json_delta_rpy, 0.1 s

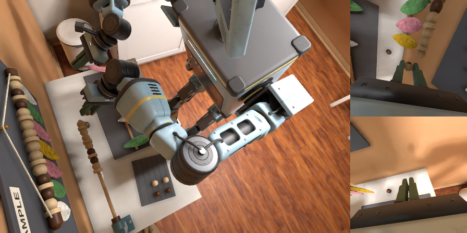R 503 -240 209, 76 -7 -65, -11 -99 -2, 5. L 540 -53 216, 61 -4 -79, 79 -8 61, 23. Base. Camera 549 265 919, -34 -22 -92, -84 51 19

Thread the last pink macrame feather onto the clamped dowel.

{"right": {"position": {"x": 1.3, "y": -0.8, "z": 1.3}, "rotation": {"roll": -0.1, "pitch": -0.4, "yaw": 0.5}, "grip": 0.00}, "left": {"position": {"x": 7.7, "y": 0.3, "z": 1.1}, "rotation": {"roll": -0.1, "pitch": -0.4, "yaw": -0.1}, "grip": 0.00}}
